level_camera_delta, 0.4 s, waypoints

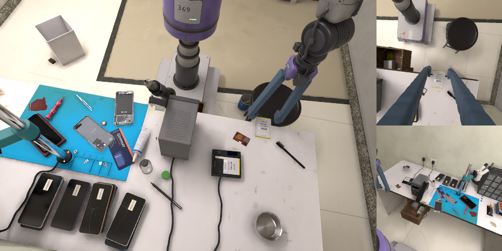R 362 784 441, 0 100 0, 99 0 -17, 78. Camera 815, 5 90 44, 100 -5 0

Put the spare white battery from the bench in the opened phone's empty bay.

R501521500500501500500
